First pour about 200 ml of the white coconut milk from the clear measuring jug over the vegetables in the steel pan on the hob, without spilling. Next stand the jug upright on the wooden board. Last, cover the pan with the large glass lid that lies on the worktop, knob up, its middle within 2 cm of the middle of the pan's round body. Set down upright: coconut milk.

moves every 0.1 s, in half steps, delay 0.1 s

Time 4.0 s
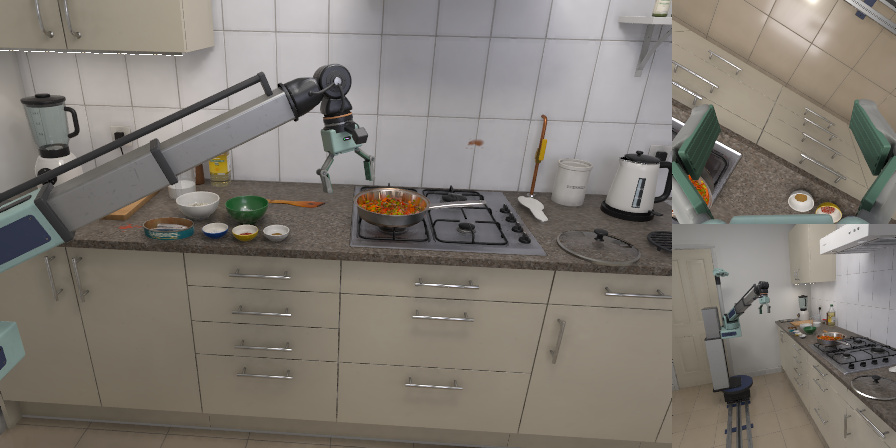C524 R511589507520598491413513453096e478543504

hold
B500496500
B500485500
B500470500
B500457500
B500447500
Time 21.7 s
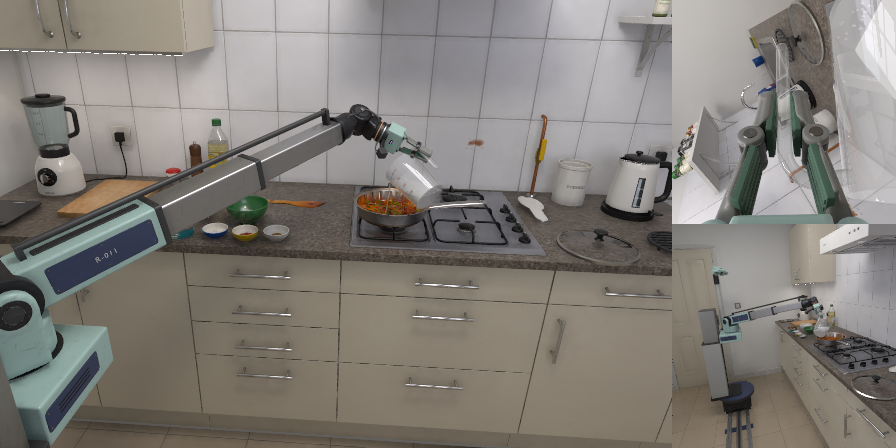C524 R570598605590539481470588537009e502579597

R492500507495500495500
R492500507495500495500
R492498507495500495500
R492498507495500495500
R493498505495500497500
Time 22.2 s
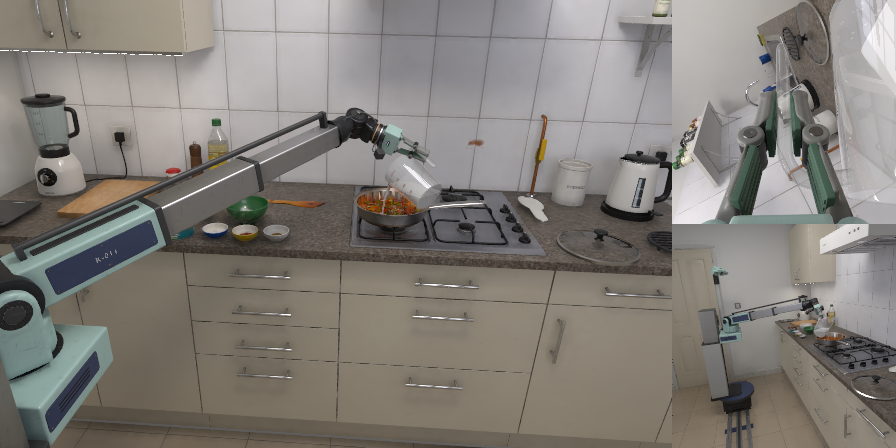C524 R568598606591535479473590533009e500582600

R495500505495500497500
R495498505495500497500
R495498505495500495500
R495500505
R495500505497500495500
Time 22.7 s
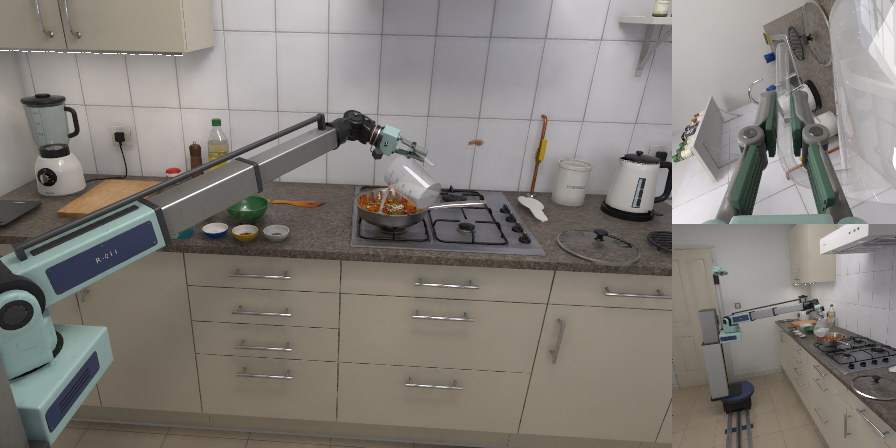C524 R567598607592531478476592530009e498584602

R495500505497500497500
R495500503497500497500
R495500503497500497500
hold
R497500503498500498500
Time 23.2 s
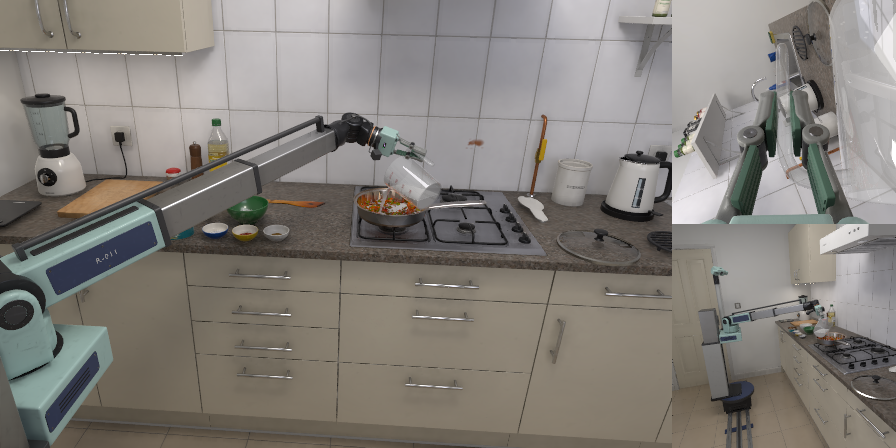C524 R566599608593528477478594527009e497586603

R497498503498500498500
hold
R498498502
hold
hold
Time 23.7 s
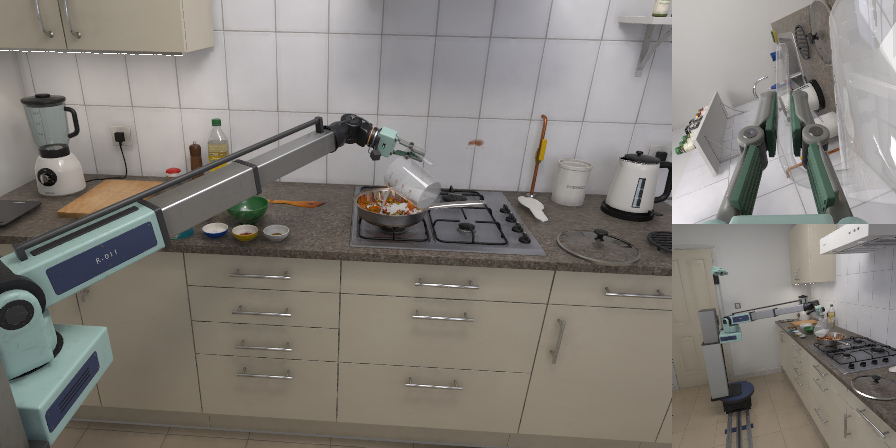C524 R566599609593527476479594526009e497587604

hold
hold
hold
hold
hold
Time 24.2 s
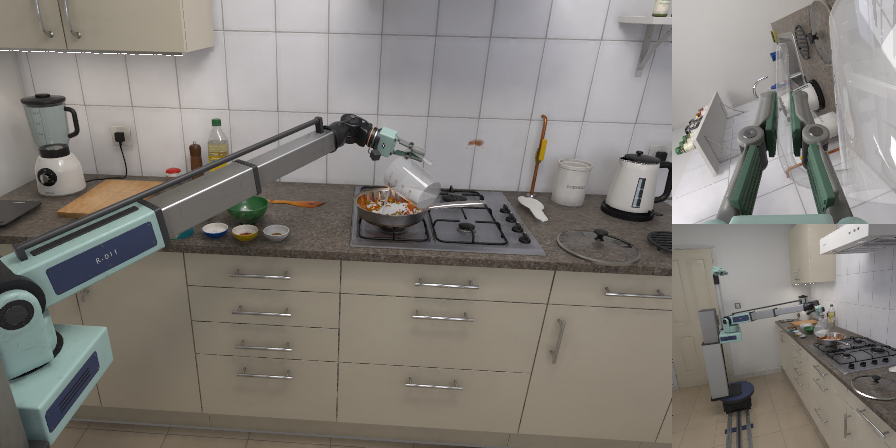C524 R566599609593527476479594526009e497587604

hold
hold
hold
R500498498
R504496493505500505500
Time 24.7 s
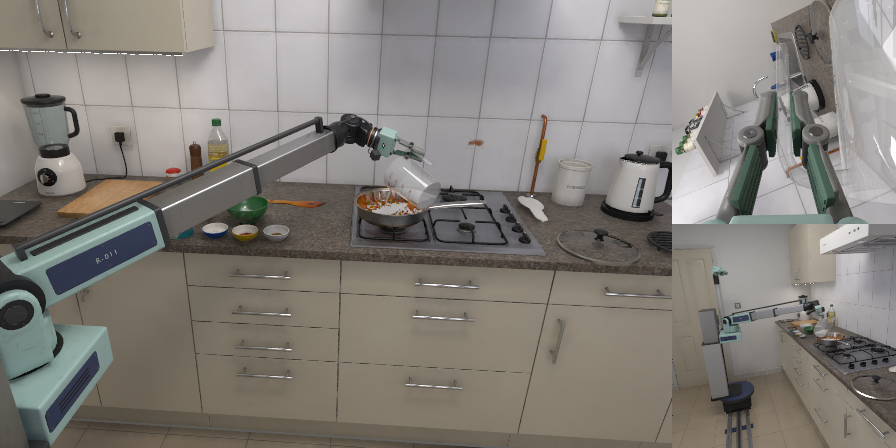C524 R566599609593527476479594526009e497587604

R509494486510500510500
R520492476519500516500
R527492469526500522500
R530494466531500525500
R528496465533500528500
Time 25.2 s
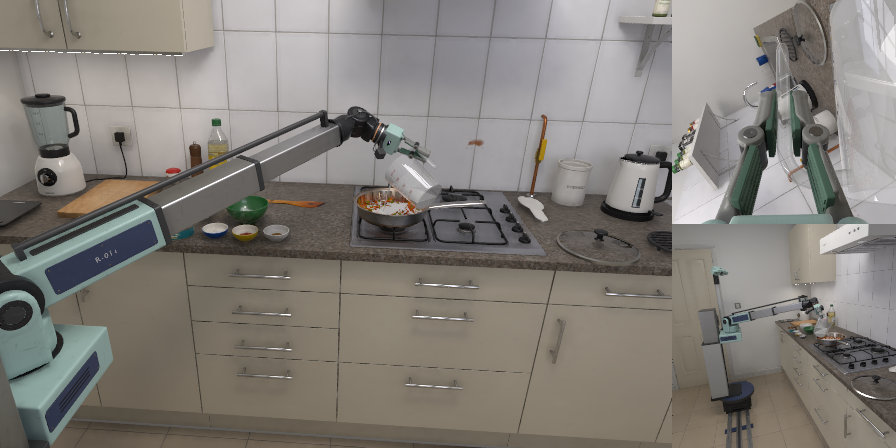C524 R570598605590539480470588538009e500581599

R525502469533500528500
R525506471533500528500
R522508474533500528500
R518512475533500528500
R514518481533500528500
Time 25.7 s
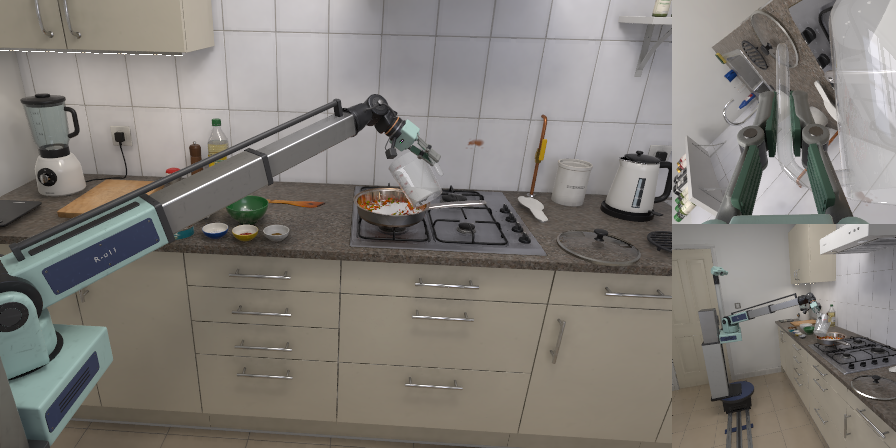C524 R575599598579561493453567557009e511571587

R512520484533500528500
R508518490527500524500
R506514491520500519500
R503508495512500511500
hold
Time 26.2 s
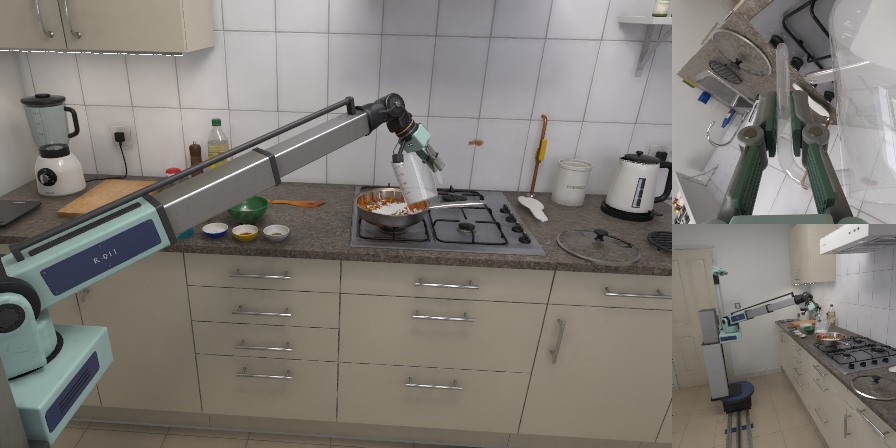C524 R577603595568573507444545569009e519567576

hold
R500498500502500500500
hold
hold
hold
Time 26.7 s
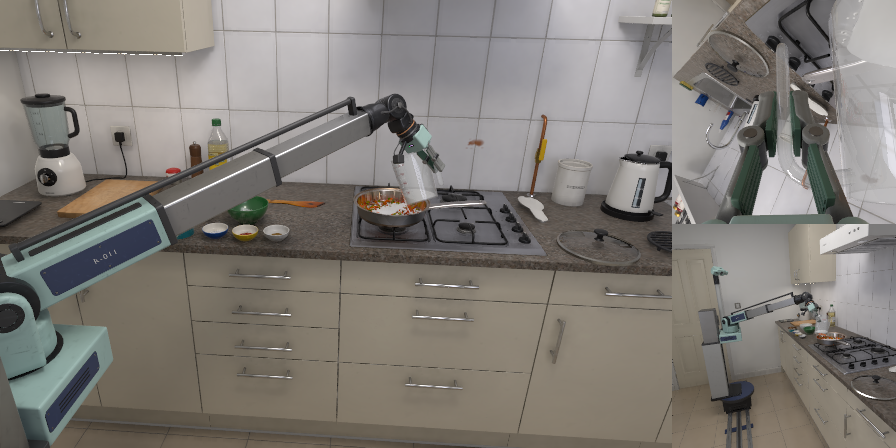C524 R577603595567574508443544570009e520567575

R498498500
hold
hold
R490504500507498506500
R477510501512496511500
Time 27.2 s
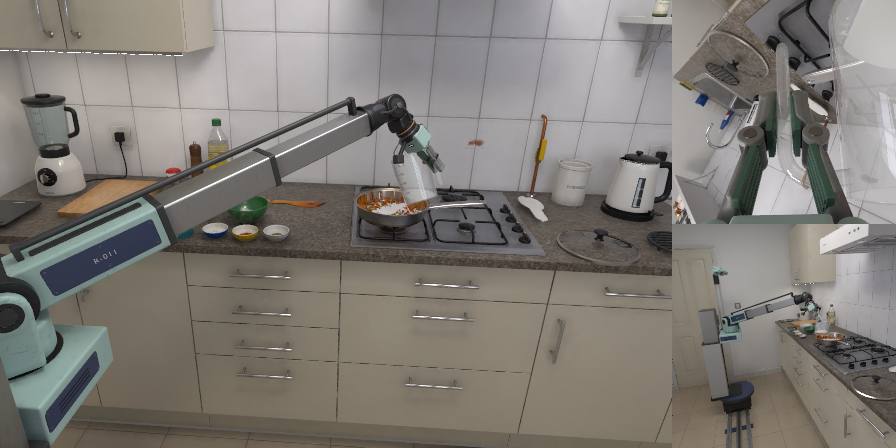C524 R577603595567574509443543570009e520567575

R461520500520494519500
R449526501525492524500
R438530503530490529500
R431532505530488531500
R415530512530486531500
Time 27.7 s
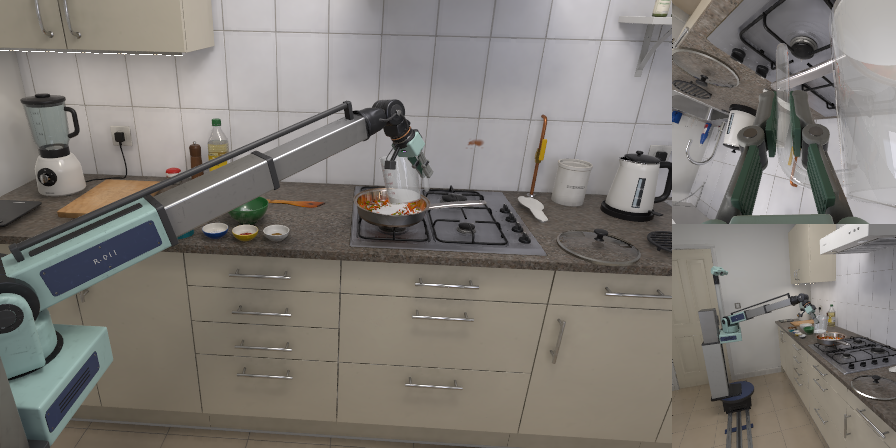C524 R568609596554580525434522572009e518569568

R400530519529486529500
R386524526524486524500
R376518534517486516500
R372510542510484510500
R371506546505484505500
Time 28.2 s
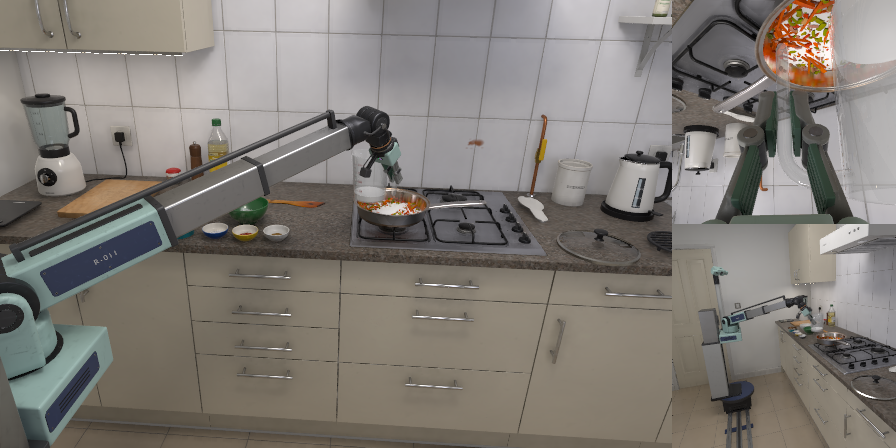C524 R545615601537582544425498566009e507573561

R373502546503486503500
R373502546502486502500
R373502546502486502500
R375502546502486502500
R375502546502486502500
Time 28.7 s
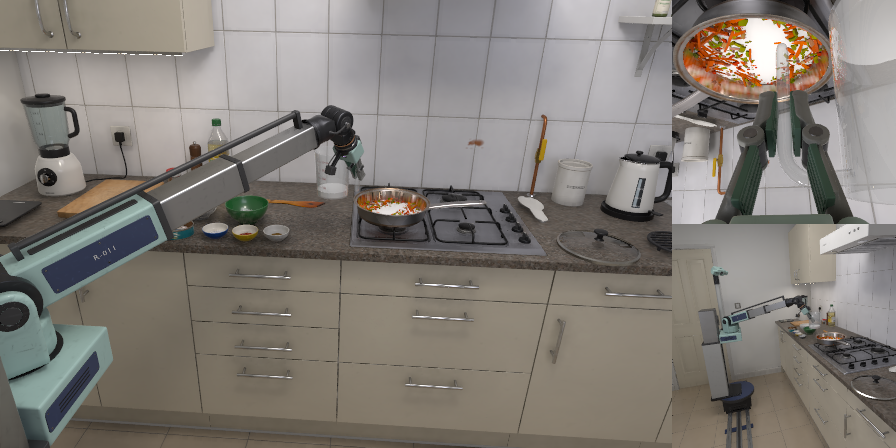C524 R518616612531582548418496558009e485575567

R375502546502486502500
R373502546500486502500
R373502548500486502500
R373502548502486500500
R375504546502486500500
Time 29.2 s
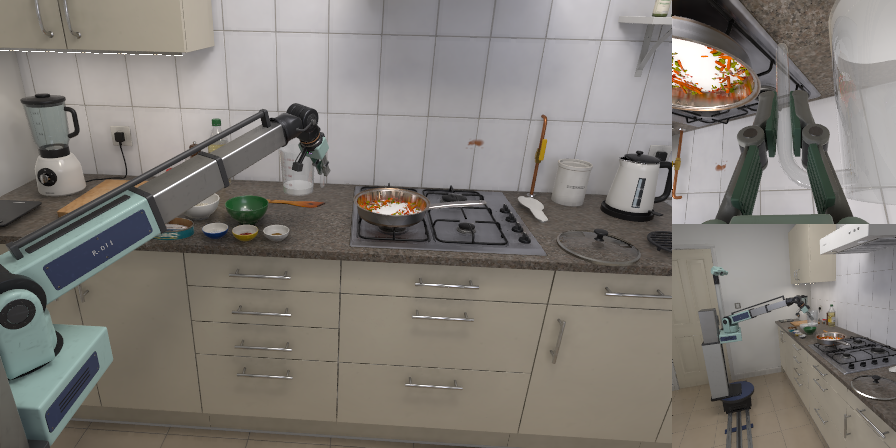C524 R491616623525582551413497549009e463576574

R375502546502486502500
R373502546502486502500
R373502546502486502500
R373502546502486502500
R373502546500486502500
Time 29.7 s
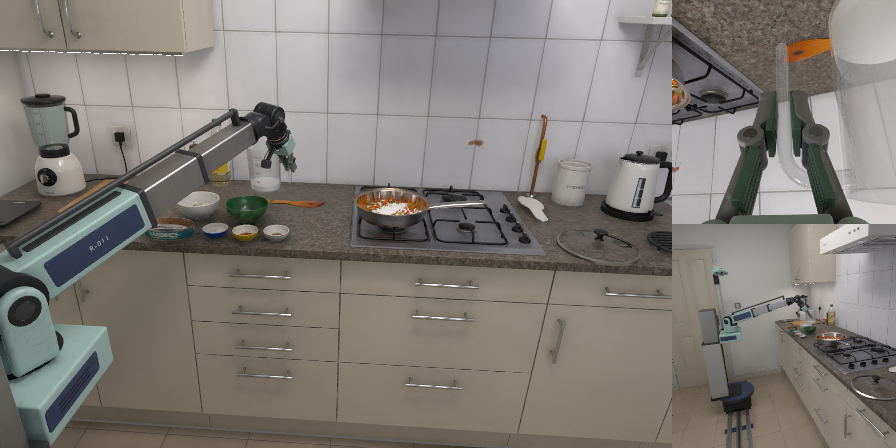C524 R463617633520582554408497540009e441577581

R375502546500486502500
R373502546502486502500
R375502546502486502500
R373502546502486502500
R373502546502486502500
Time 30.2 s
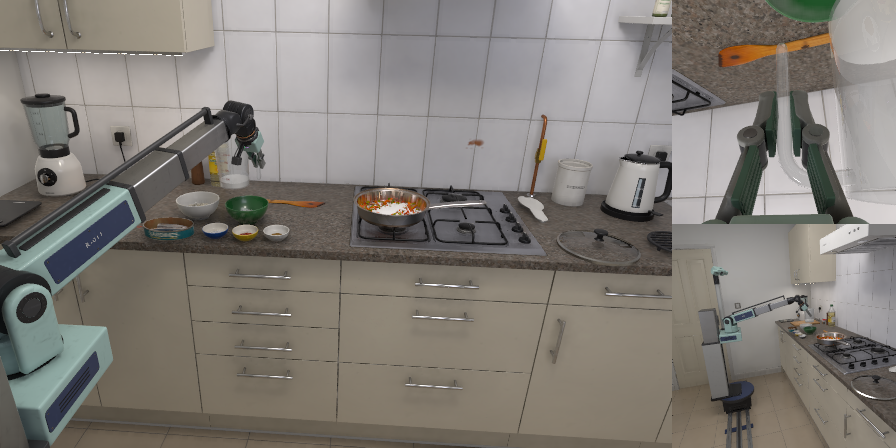C524 R436618644515582555405497530009e420578590

R373502546502486502500
R373502546500486502500
R375502546500486502500
R375502546500486502500
R375502546502486502500
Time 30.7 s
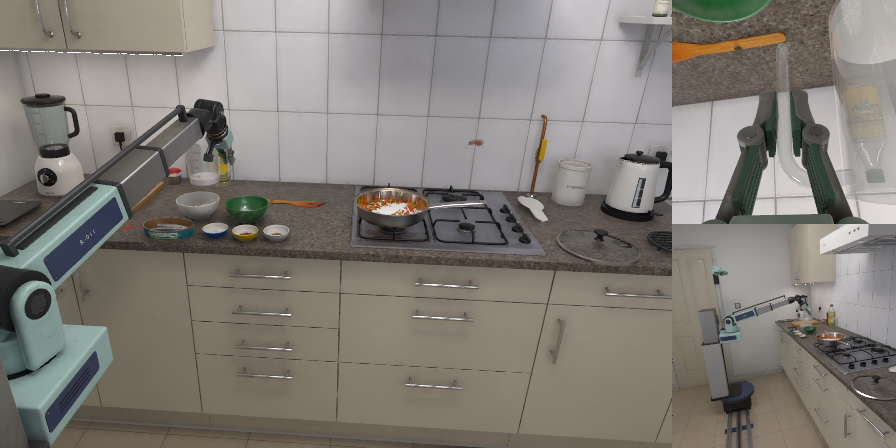C524 R409619655509582556402497520009e399578598

R373502546502486502500
R373502546502484502500
R373502546500484502500
R375500546500486502500
R375500546500486502500
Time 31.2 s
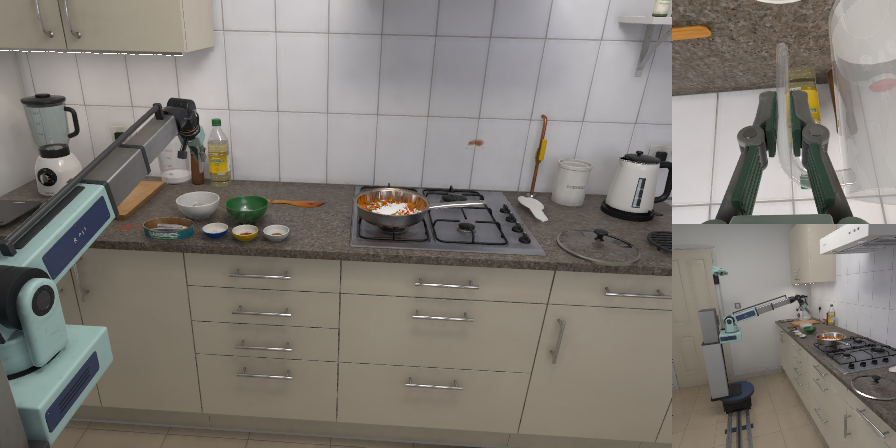C524 R382620665503582557400497509009e379579608

R373500546502486502500
R373502546502486502500
R373502546502486502500
R375502546500486502500
R376502544500486502500
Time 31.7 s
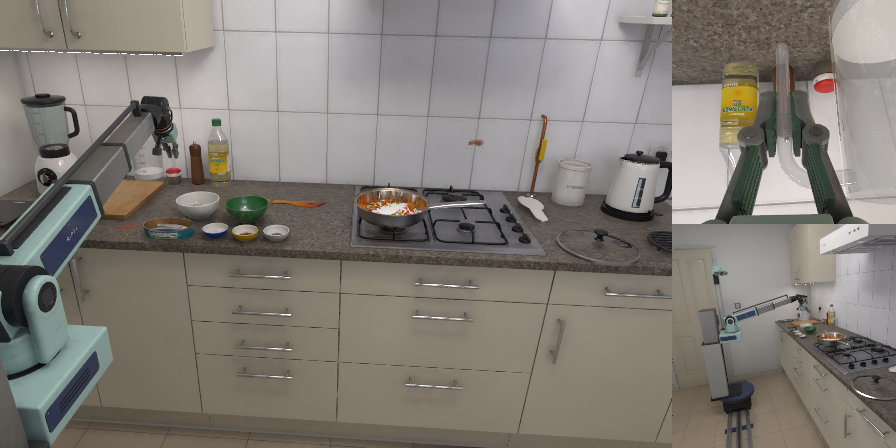C524 R355621676497582557400497499009e358579618

R376504544500486502500
R374508544500486502500
R378518543502486502500
R393546538502490502500
R414574528
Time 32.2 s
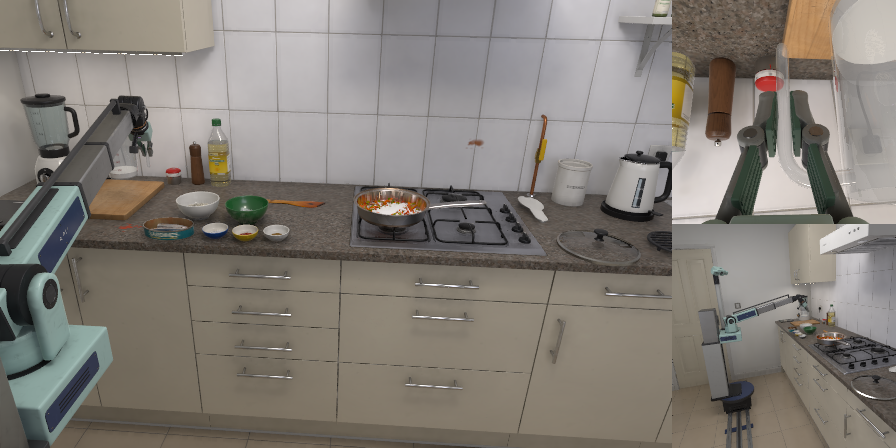C524 R328623686492582557401497489009e337581629

R441588518500496502500
R463584512
R478566505
R487550501
R494538499
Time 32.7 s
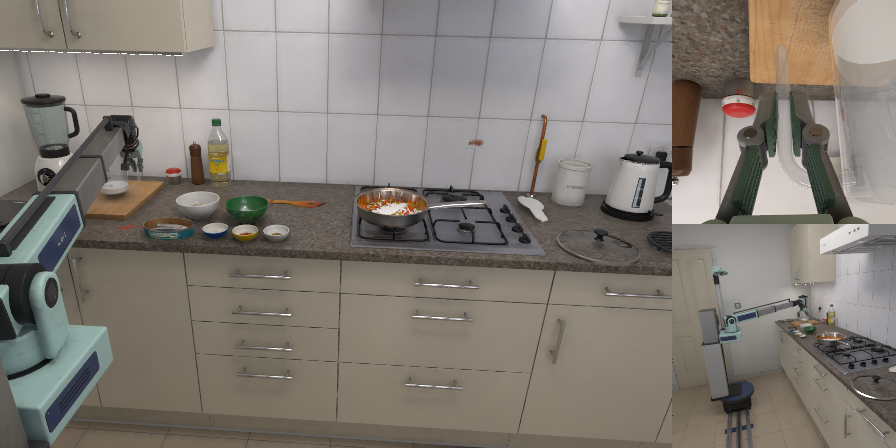C524 R317640690490582557401497487009e326596633

R498530498
R500518500
hold
hold
R500504500500500500500
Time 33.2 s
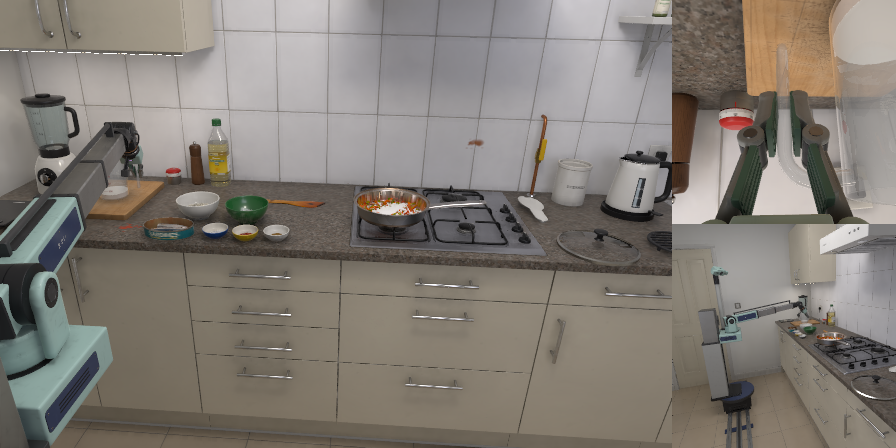C524 R317645690489582557401496487009e326601634

hold
R500506500498500500521
hold
hold
hold
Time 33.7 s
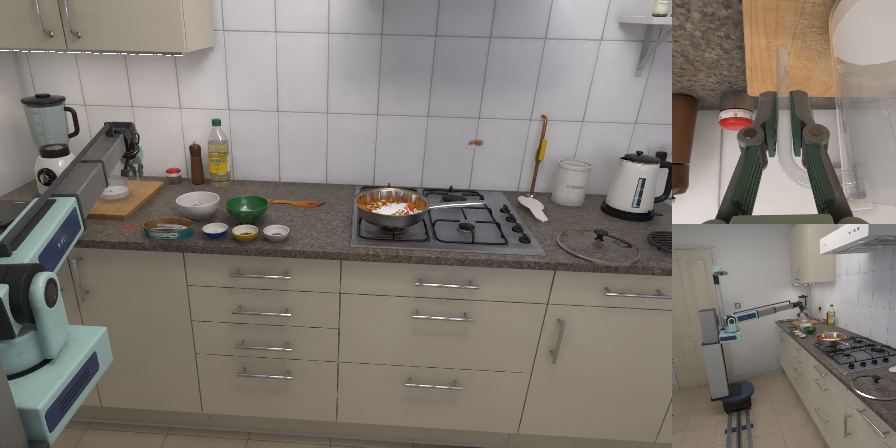C524 R317645690489582556401496487014e326601634

R500500500
hold
R500498498
R503494484
R505486466
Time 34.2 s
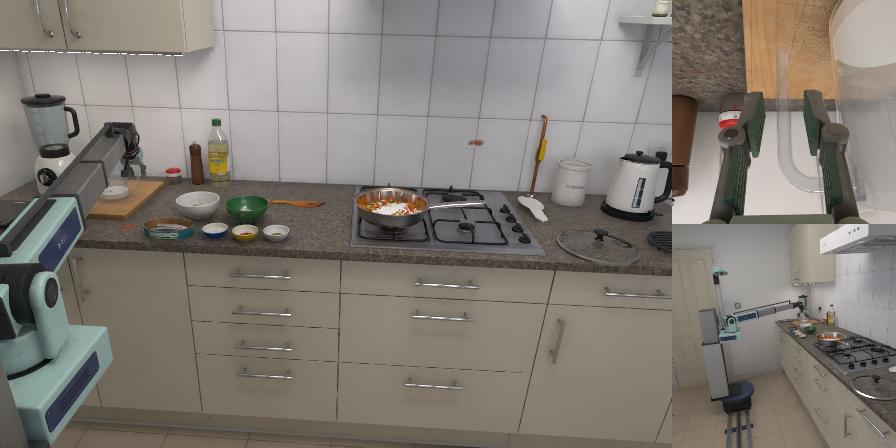C524 R317645690490582556401496487030e326601634

R509474441
R511462423
R513448411498502498500
R514438407497502497500
R514428409493504496500
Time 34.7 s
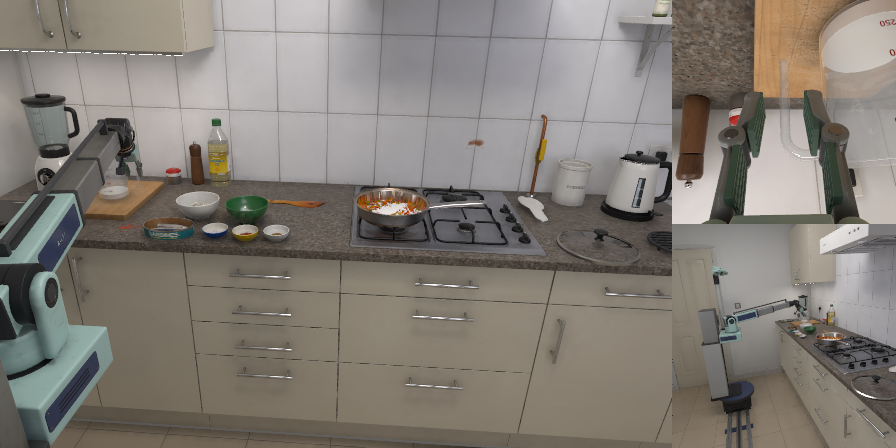C524 R319638676490583556401497488030e327596622

R515422413493506496540
R514422419491506494540
R512428425493506494540
R509438439493504496540
R508454453495504497525
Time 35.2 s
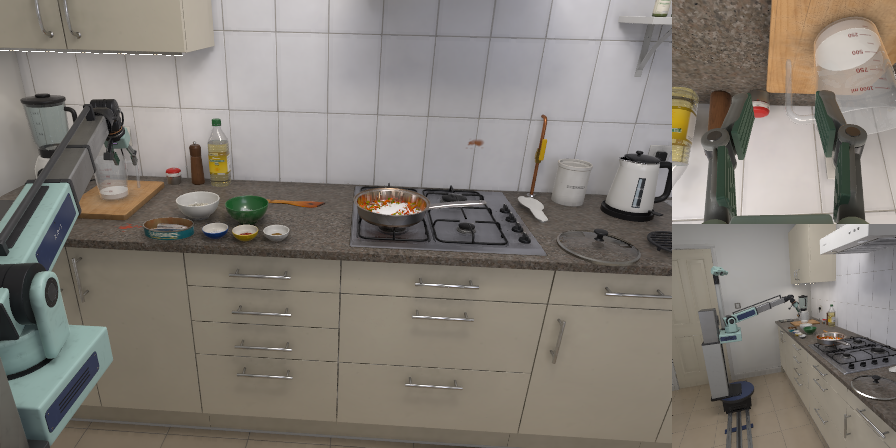C524 R321622658495586552400499491060e327580606

R506474475
R503488488
hold
hold
hold
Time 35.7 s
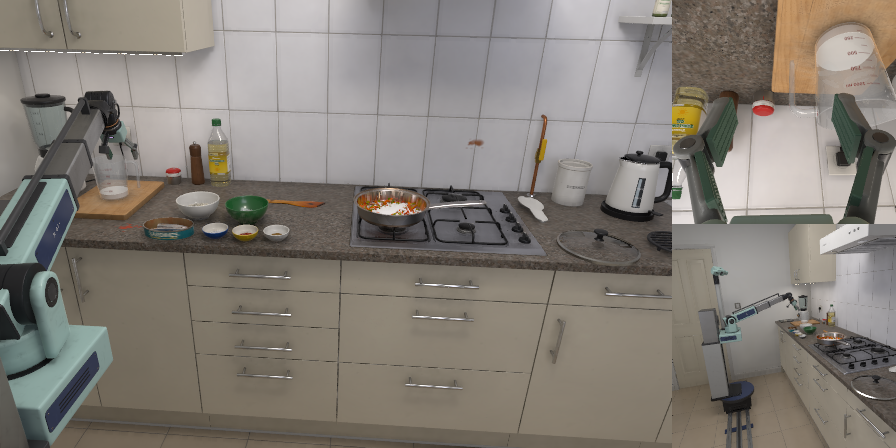C524 R322617653497587550400500493073e327575601

hold
hold
B500499500
B500494500
B500487500
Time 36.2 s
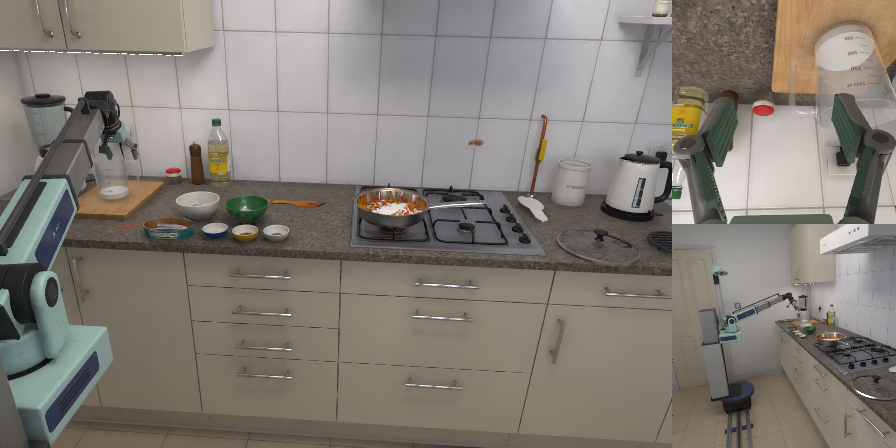C524 R322617653497587550400500493073e327575601

R502500500 B500479500
B500472500
B500466500
B500460500
B499454500
